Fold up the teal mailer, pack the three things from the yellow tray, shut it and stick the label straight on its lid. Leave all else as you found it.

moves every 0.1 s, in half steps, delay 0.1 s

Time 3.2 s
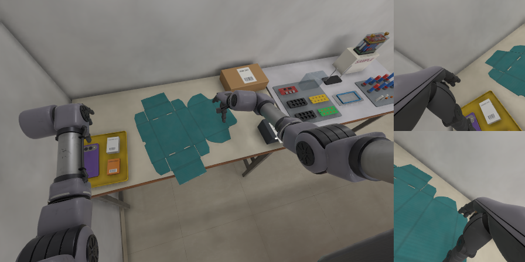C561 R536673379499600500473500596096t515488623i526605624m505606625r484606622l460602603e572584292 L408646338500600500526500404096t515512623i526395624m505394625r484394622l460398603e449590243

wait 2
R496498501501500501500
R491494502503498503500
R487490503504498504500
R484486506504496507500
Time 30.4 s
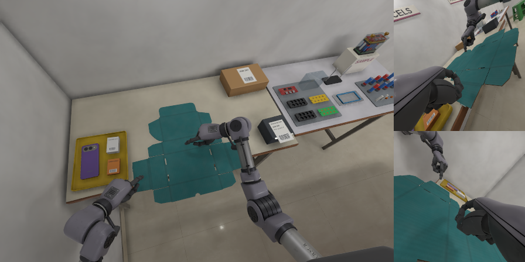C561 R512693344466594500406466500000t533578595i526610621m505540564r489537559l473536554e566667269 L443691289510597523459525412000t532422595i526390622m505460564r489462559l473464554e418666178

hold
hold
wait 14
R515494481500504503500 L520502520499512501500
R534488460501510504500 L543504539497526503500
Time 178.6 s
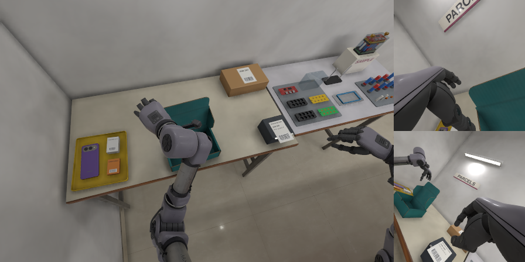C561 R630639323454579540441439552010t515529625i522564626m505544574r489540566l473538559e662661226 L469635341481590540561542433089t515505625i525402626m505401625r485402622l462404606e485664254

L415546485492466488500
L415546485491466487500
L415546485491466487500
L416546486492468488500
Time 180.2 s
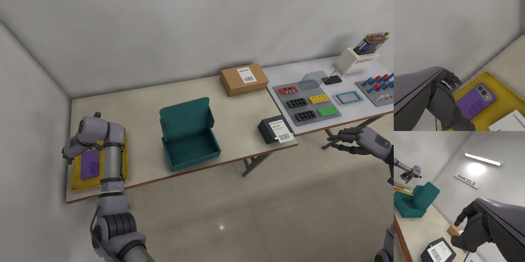C561 R630639323454579540441439552010t515529625i522564626m505544574r489540566l473538559e661661226 L393678325498600502598501519089t515505624i525402626m505401625r485402622l462404606e451641252

L473516497496490498500
L494506500
hold
hold
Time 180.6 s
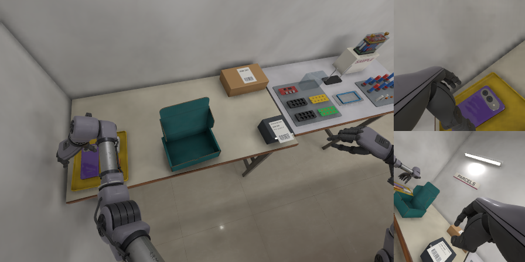C561 R630639323454579540441439552010t515529625i522564626m505544574r489540566l473538559e661661226 L388681324500600500597500525089t515505624i525402626m505401625r485402622l462404606e454638260

hold
hold
L501498501
hold
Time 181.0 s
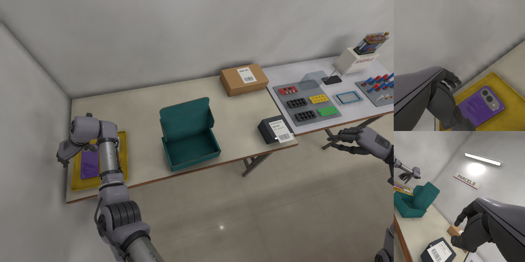C561 R630639323454579540441439552010t515529625i522564626m505544574r489540566l473538559e661661226 L388681324500600500597500525089t515505624i525402626m505401625r485402622l462404606e454639259

L499498501
hold
hold
hold
L500530500t500498500i500502499m500503500r500502500l500501500
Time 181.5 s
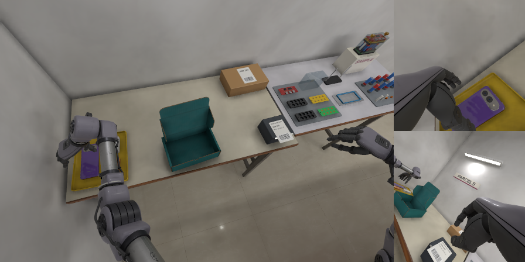C561 R630639323454579540441439552010t515529625i522564626m505544574r489540566l473538559e661661226 L388680325500600500597500525089t515505624i525402626m505401625r485402622l462404606e454638260

L501558501t500495501i500501500m500501500
L501566501t500487501i500504501m500503500r500502500
L500560503t500498500i500501500m500501500
L499546501t500494500i500505500m500502500
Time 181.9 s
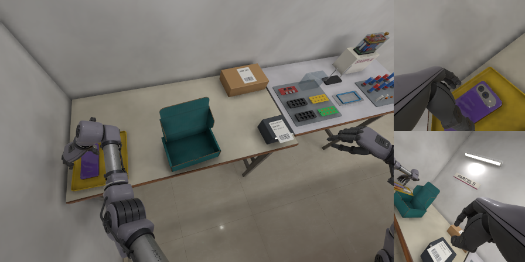C561 R630639323454579540441439552010t515529625i522564626m505544574r489540566l473538559e661661226 L388690325500600500597500525081t515499625i525403626m505403625r485404622l463408608e457640262

L500532500t500506499i500499499m500501500
L500518500
Lt500506500
Lt500503500m500499500
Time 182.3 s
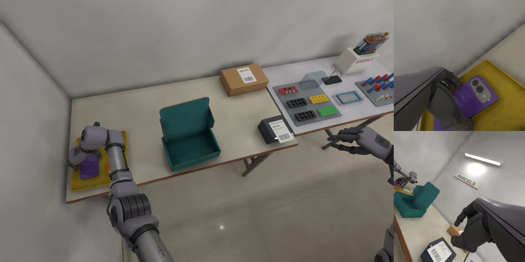C561 R630639323454579540441439552010t515529625i522564626m505544574r489540566l473538559e661661226 L388698325500600500597500525081t515500624i525405625m505405625r485404622l463409608e460640265

Lt500501500m500499500
Lt500499500
hold
hold
L499500499
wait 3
L500502500
L500504500
L501504499
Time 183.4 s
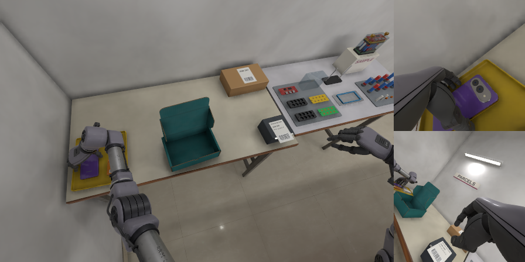C561 R630639323454579540441439552010t515529625i522564626m505544574r489540566l473538559e661661226 L387698325500600500597500525083t515502624i525404625m505404625r485404622l463409608e460640265

hold
hold
Lt500498500i500503500m500502501r500502500l501503501
Lt500495500i499506500m500506500r500505500l501506501
hold
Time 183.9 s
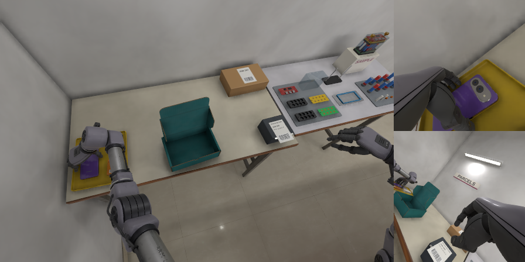C561 R630639323454579540441439552010t515529625i522564626m505544574r489540566l473538559e661661226 L387698325499600500597501525082t515502624i525405625m505404625r485404622l463410609e460640264

Lt500495500i499506500m500505500r500505500l501503500
Lt500501500i500501500m500505500r500505500l500500499
Lm500505500r500505500l500498498
Lm500505500r500501500
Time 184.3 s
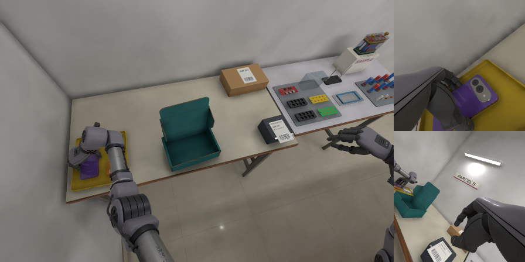C561 R630639323454579540441439552010t515529625i522564626m505544574r489540566l473538559e661661226 L387698325500600500597501525075t515499624i524410625m505409625r485410622l465420611e460640264

Lm500505501r500499500
Lm500505501l500502499
Lt500491501i500505501m500502501r500501500l500499500
Lt501477500i499512500m500505499r500503500l500499500
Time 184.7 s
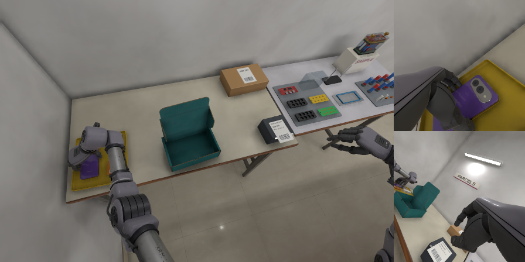C561 R630639323454579540441439552010t515529625i522564626m505544574r489540566l473538559e661661226 L387698325499600500597501525075t515501624i524410625m505412625r485411622l465418609e460640264

Lt502464497i499518499m500509499r500505500
L501502499t502462496i499520499m500512499r500505500
L501488499t503462495i498520498r500505500l500501500
L500472500m500513498
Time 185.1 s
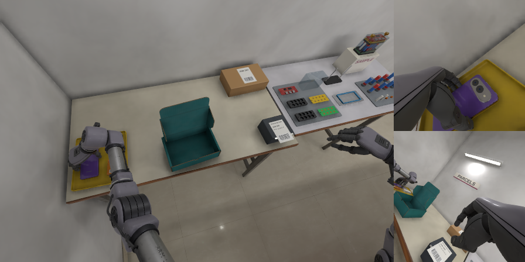C561 R630639323454579540441439552010t515529625i522564626m505544574r489540566l473538559e661661226 L387698325500600500597500525070t514497625i524412626m505412625r486412622l464417609e460640264

L499448501r500505500
L497430503i498521498r500505500
L497432500
L497442500
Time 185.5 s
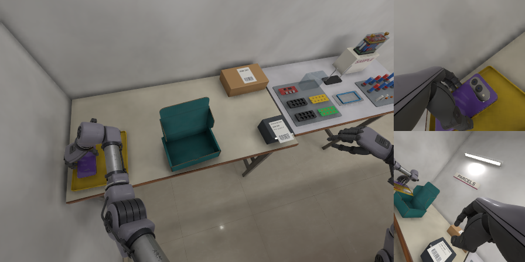C561 R630639323454579540441439552010t515529625i522564626m505544574r489540566l473538559e661661226 L388688325500600500597500525070t514497625i524412625m505411625r486415622l465418609e457640261

L497466500
hold
L500498500
hold
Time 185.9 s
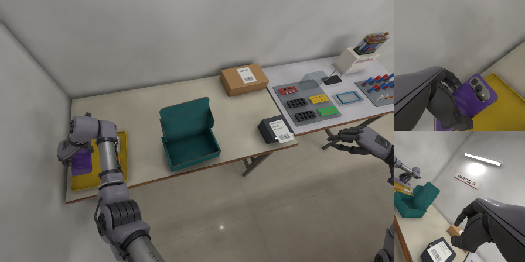C561 R630639323454579540441439552010t515529625i522564626m505544574r489540566l473538559e661661226 L387681325500600500597500525070t514497625i524412625m505411625r486416622l465418609e454638260

L506498500500502500500
L529496496501510504500
L557494489501518510500
L582494481499526511500
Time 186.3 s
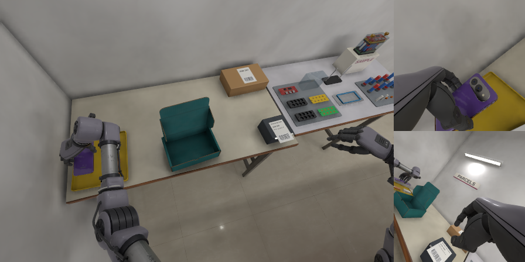C561 R630639324454579540441439552010t515529625i522564626m505544574r489540566l473538559e661661226 L391680324497600500598503520070t514497625i524412625m505411625r486416622l465418609e453640256

L598492481501530513500
L603492481501532513500
L603490481501532513500
L605490482501534513500
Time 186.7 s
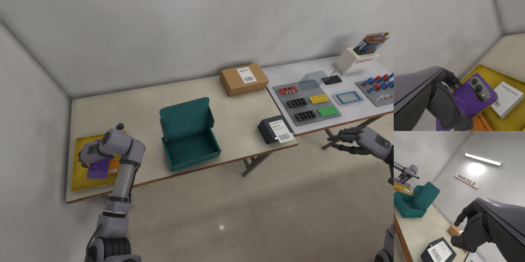C561 R630639323454579540441439552010t515529625i522564626m505544574r489540566l473538559e661661226 L412678320487599502599514497070t514497625i524412625m505411625r486416622l465418609e448647238

L602492482501534513500
L605492480501534513500
L605492480501532510500
L600492484499534508500
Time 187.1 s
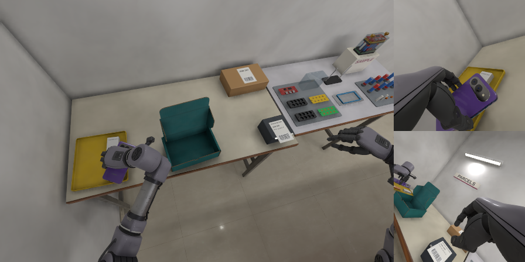C561 R630639323454579540441439552010t515529625i522564626m505544574r489540566l473538559e661661226 L434676316477597508593524473070t514497625i524412625m505411625r486416622l465418609e453655228

L592494486500534506500
L587494487500534500500
L581496489499534499500t504463495r500503500
L580496491499536499500
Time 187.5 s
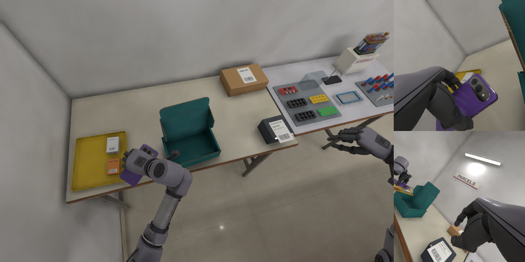C561 R630639323454579540441439552010t515529625i522564626m505544574r489540566l473538559e661661226 L454675313477596513582527450070t514497625i524412625m505411625r486416622l465418609e466666222

L581496492499536496500
L582496499498536494500
L582498508496536496500
L582500523493534495500
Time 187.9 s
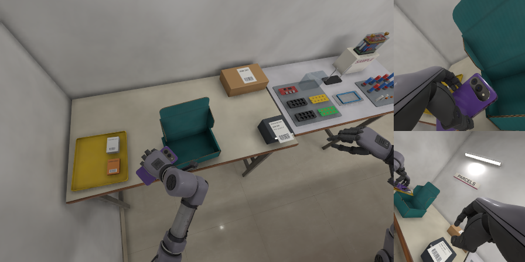C561 R630639323454579540441439552010t515529625i522564626m505544574r489540566l473538559e661661226 L472674313483597517566524429070t515497625i524412625m505412625r486416622l465418609e481674218

L583500536492534494500
L579500547491532492500
L574502557488530492500
L563504565485524492500
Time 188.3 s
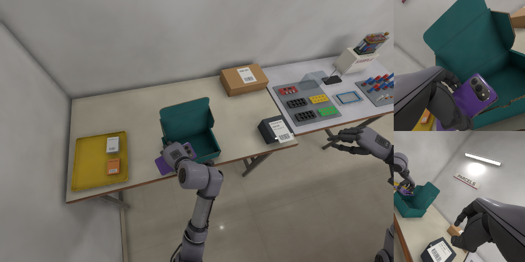C561 R630639323454579540441439552010t515529625i522564626m505544574r489540566l473538559e661661226 L491675321492599513547516413070t515497625i524412625m505412625r486416622l465418609e501677225

L549506571485518492500
L538518568485514492500
L531534556486510493500
L517554531492506497500
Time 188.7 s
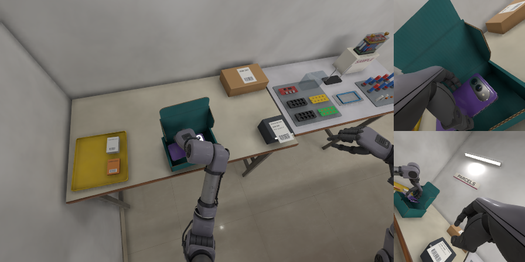C561 R630639323454579541441439552010t515529625i522564626m505544574r489540566l473538559e661661226 L501678336499600502535502407070t515497625i524412625m505412625r486416622l465418609e510674242

L505568509
L497568497
L497558497
L499542501
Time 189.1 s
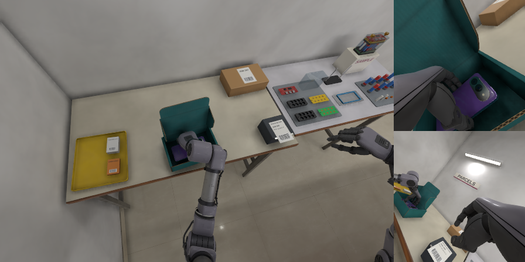C561 R630639323454579540441439552010t515529625i522564626m505544574r489540566l473538559e661661226 L503692338500600499534499406070t515497625i524412625m505412625r486416622l465418609e511674241

L500530500
L500516500
hold
hold
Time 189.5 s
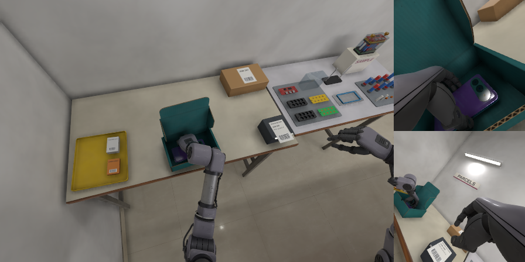C561 R630639323454579540441439552010t515529625i522564626m505544574r489540566l473538559e661661226 L503697338499600500534500406070t516497625i524412625m505412625r486416621l465418609e511675238

hold
L500500500500500500500
hold
hold
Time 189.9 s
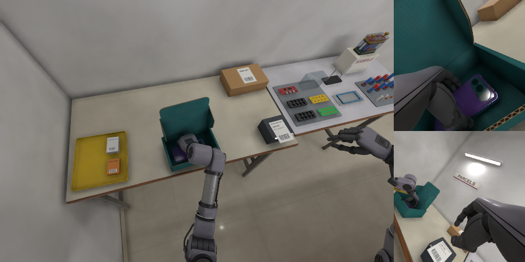C561 R630639323454579540441439552010t515529625i522564626m505544574r489540566l473538559e661661226 L503697338498600500534501406070t516497625i524412625m505412625r486417621l465418609e511675238

hold
L500498500500500500500
hold
L500500500t501463495i499521498r499503501
hold
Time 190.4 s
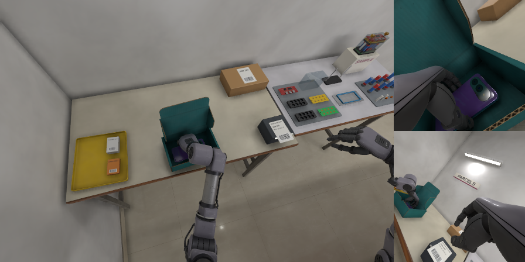C561 R630639323454579540441439552010t515529625i522564626m505544574r489540566l473538559e661661226 L503697338497600500534501406070t516497625i524412625m505412625r486417621l465418609e512675239

L500502500t501474498i499515499m500509498r499502501
Lt501492500i500504500m500503499r500501500
Lt501500500i500499500m500499500r500499500
Lt501500500l500499500
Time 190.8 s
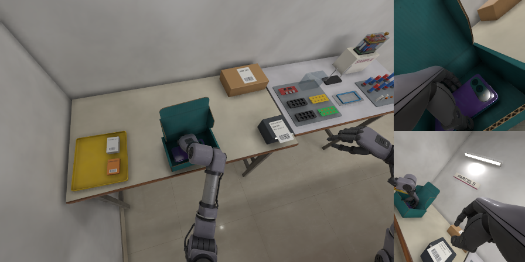C561 R630639323454579540441439552010t515529625i522564626m505544574r489540566l473538559e661661226 L503697338497600500534501406071t515498625i524412625m505411625r486417621l465418609e512675238

Lt500500501i500499500m500499500r500498500l500498500
Lt500500501m500499500r500498500
Lt500503500i500497500m500497500r500496500l499496500
Lt500505499i501494500m500494500r499493500
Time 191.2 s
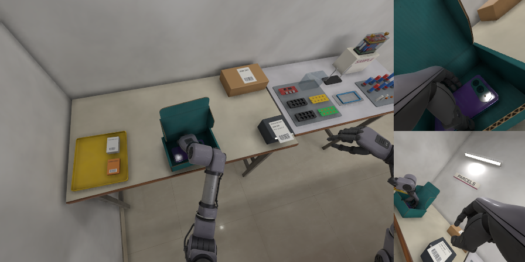C561 R630639323454579540441439552010t515529625i522564626m505544574r489540566l473538559e661661226 L503697338498600500534501406075t516499625i524410625m505410625r486415621l464416609e511675238

Lr499490500l499495499
Lt499502500l499495499
L500496500t499499500
L499480499499500496500l499496499
